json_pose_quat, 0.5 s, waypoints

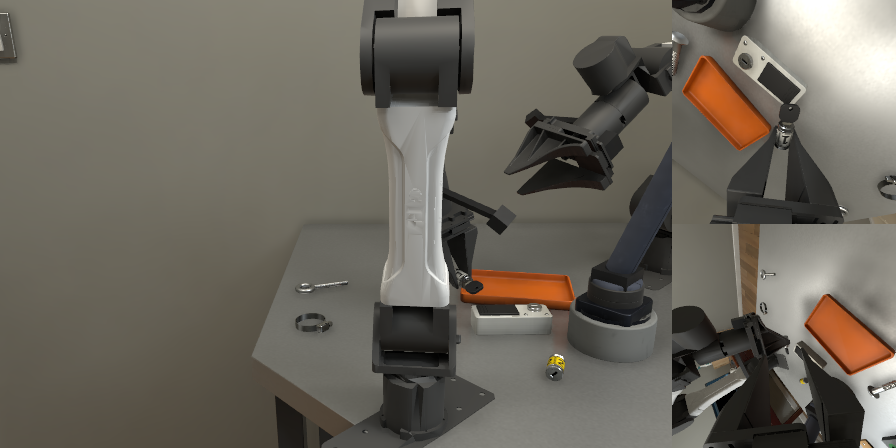R 188 -67 171, 26 72 -64, -9 -64 -76, 44. L 173 82 63, -2 -27 -96, 28 92 -26, 18. Camera -308 710 392, 73 -62 -31, -65 -76 -3
{"right": {"position": [0.188, -0.067, 0.171], "rotation": [0.410, -0.901, 0.098, -0.102], "gripper": 0.044}, "left": {"position": [0.173, 0.082, 0.063], "rotation": [0.011, 0.142, 0.980, -0.137], "gripper": 0.018}}

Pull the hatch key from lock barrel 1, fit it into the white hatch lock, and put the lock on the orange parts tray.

{"right": {"position": [0.193, -0.044, 0.158], "rotation": [0.407, -0.903, 0.053, -0.125]}, "left": {"position": [0.203, 0.030, 0.093], "rotation": [-0.030, -0.092, 0.966, -0.240], "gripper": 0.008}}
